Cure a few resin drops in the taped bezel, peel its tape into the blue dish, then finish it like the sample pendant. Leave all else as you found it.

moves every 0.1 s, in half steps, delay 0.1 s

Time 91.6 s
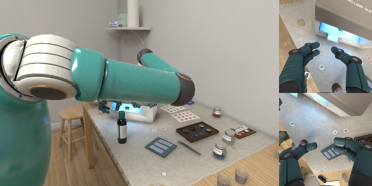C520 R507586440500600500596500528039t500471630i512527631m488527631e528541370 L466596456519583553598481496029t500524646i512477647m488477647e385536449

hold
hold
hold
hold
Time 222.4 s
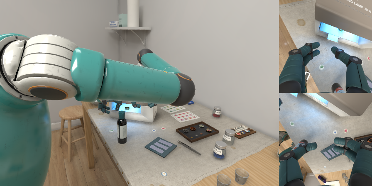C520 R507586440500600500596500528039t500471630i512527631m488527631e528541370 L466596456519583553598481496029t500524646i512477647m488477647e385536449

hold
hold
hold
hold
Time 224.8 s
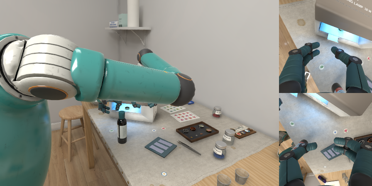C520 R507586440500600500596500528039t500471630i512527631m488527631e528541370 L466596456519583553598481496029t500524646i512477647m488477647e385536449

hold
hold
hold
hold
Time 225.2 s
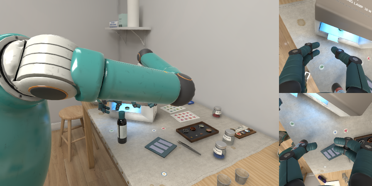C520 R507586440500600500596500528039t500471630i512527631m488527631e528541370 L466596456519583553598481496029t500524646i512477647m488477647e385536449

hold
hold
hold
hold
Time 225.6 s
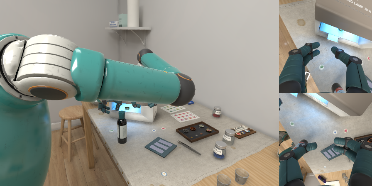C520 R507586440500600500596500528039t500471630i512527631m488527631e528541370 L466596456519583553598481496029t500524646i512477647m488477647e385536449

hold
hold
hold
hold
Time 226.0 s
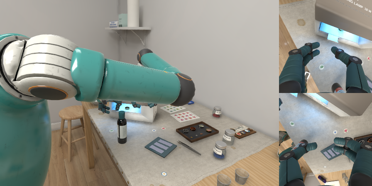C520 R507586440500600500596500528039t500471630i512527631m488527631e528541370 L466596456519583553598481496029t500524646i512477647m488477647e385536449

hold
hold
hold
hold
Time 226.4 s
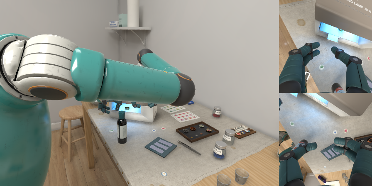C520 R507586440500600500596500528039t500471630i512527631m488527631e528541370 L466596456519583553598481496029t500524646i512477647m488477647e385536449

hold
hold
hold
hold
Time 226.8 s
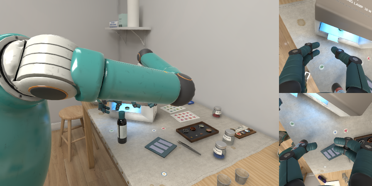C520 R507586440500600500596500528039t500471630i512527631m488527631e528541370 L466596456519583553598481496029t500524646i512477647m488477647e385536449

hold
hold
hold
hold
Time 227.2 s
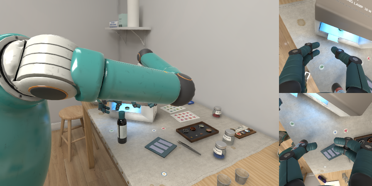C520 R507586440500600500596500528039t500471630i512527631m488527631e528541370 L466596456519583553598481496029t500524646i512477647m488477647e385536449

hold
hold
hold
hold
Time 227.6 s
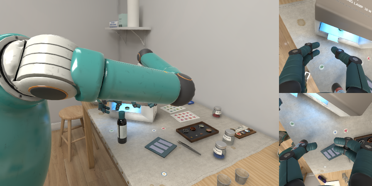C520 R507586440500600500596500528039t500471630i512527631m488527631e528541370 L466596456519583553598481496029t500524646i512477647m488477647e385536449

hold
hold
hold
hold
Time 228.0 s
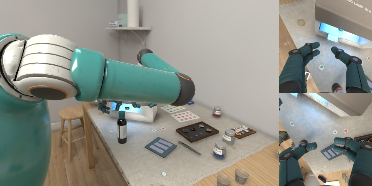C520 R507586440500600500596500528039t500471630i512527631m488527631e528541370 L466596456519583553598481496029t500524646i512477647m488477647e385536449

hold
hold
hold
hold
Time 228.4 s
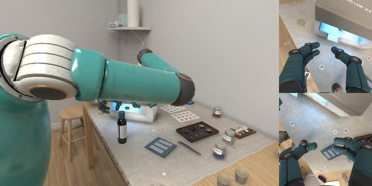C520 R507586440500600500596500528039t500471630i512527631m488527631e528541370 L466596456519583553598481496029t500524646i512477647m488477647e385536449

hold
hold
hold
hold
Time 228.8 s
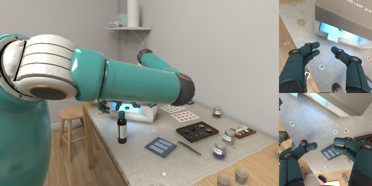C520 R507586440500600500596500528039t500471630i512527631m488527631e528541370 L466596456519583553598481496029t500524646i512477647m488477647e385536449

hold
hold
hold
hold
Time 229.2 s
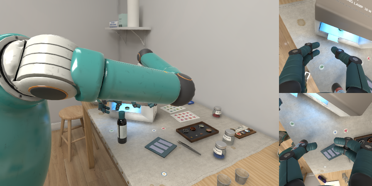C520 R507586440500600500596500528039t500471630i512527631m488527631e528541370 L466596456519583553598481496029t500524646i512477647m488477647e385536449

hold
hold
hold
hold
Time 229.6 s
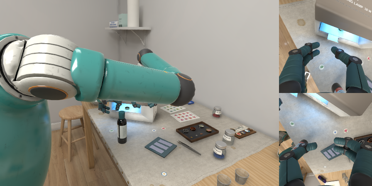C520 R507586440500600500596500528039t500471630i512527631m488527631e528541370 L466596456519583553598481496029t500524646i512477647m488477647e385536449

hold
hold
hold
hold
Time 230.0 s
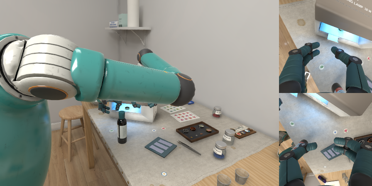C520 R507586440500600500596500528039t500471630i512527631m488527631e528541370 L466596456519583553598481496029t500524646i512477647m488477647e385536449

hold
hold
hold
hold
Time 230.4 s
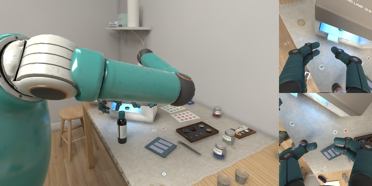C520 R507586440500600500596500528039t500471630i512527631m488527631e528541370 L466596456519583553598481496029t500524646i512477647m488477647e385536449

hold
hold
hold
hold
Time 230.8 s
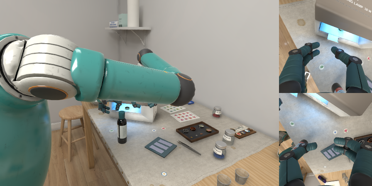C520 R507586440500600500596500528039t500471630i512527631m488527631e528541370 L466596456519583553598481496029t500524646i512477647m488477647e385536449

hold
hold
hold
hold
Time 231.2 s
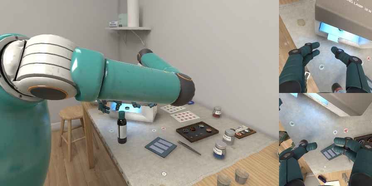C520 R507586440500600500596500528039t500471630i512527631m488527631e528541370 L466596456519583553598481496029t500524646i512477647m488477647e385536449

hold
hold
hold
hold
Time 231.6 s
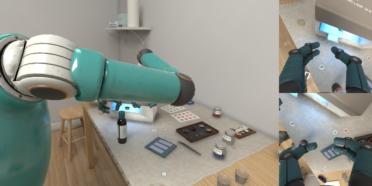C520 R507586440500600500596500528039t500471630i512527631m488527631e528541370 L466596456519583553598481496029t500524646i512477647m488477647e385536449

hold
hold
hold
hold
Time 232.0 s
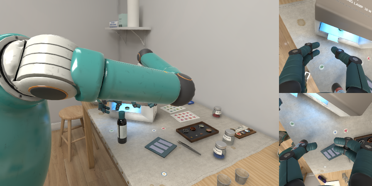C520 R507586440500600500596500528039t500471630i512527631m488527631e528541370 L466596456519583553598481496029t500524646i512477647m488477647e385536449

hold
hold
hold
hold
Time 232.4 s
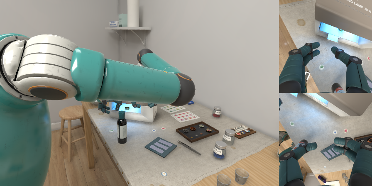C520 R507586440500600500596500528039t500471630i512527631m488527631e528541370 L466596456519583553598481496029t500524646i512477647m488477647e385536449

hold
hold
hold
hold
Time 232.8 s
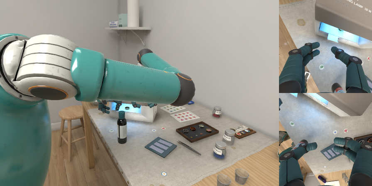C520 R507586440500600500596500528039t500471630i512527631m488527631e528541370 L466596456519583553598481496029t500524646i512477647m488477647e385536449

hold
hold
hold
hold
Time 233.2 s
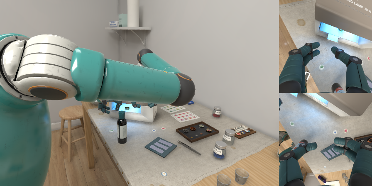C520 R507586440500600500596500528039t500471630i512527631m488527631e528541370 L466596456519583553598481496029t500524646i512477647m488477647e385536449

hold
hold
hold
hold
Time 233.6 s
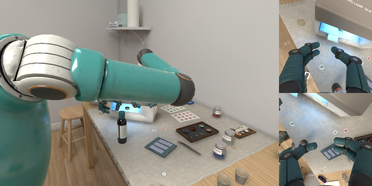C520 R507586440500600500596500528039t500471630i512527631m488527631e528541370 L466596456519583553598481496029t500524646i512477647m488477647e385536449

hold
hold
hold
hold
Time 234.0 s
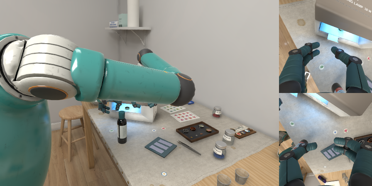C520 R507586440500600500596500528039t500471630i512527631m488527631e528541370 L466596456519583553598481496029t500524646i512477647m488477647e385536449

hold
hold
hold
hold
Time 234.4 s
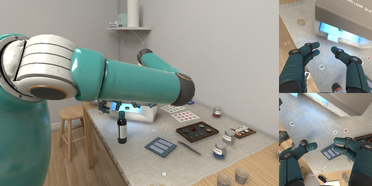C520 R507586440500600500596500528039t500471630i512527631m488527631e528541370 L466596456519583553598481496029t500524646i512477647m488477647e385536449

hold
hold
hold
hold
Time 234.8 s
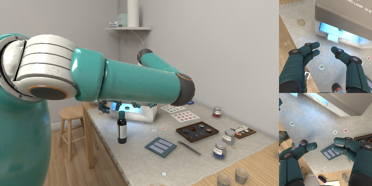C520 R507586440500600500596500528039t500471630i512527631m488527631e528541370 L466596456519583553598481496029t500524646i512477647m488477647e385536449

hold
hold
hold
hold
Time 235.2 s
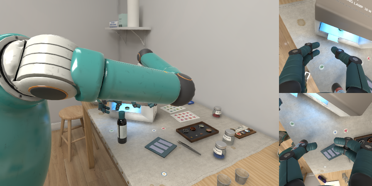C520 R507586440500600500596500528039t500471630i512527631m488527631e528541370 L466596456519583553598481496029t500524646i512477647m488477647e385536449

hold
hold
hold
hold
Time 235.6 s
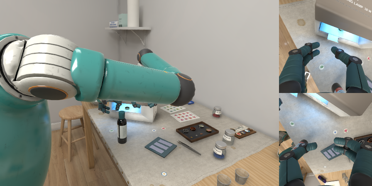C520 R507586440500600500596500528039t500471630i512527631m488527631e528541370 L466596456519583553598481496029t500524646i512477647m488477647e385536449

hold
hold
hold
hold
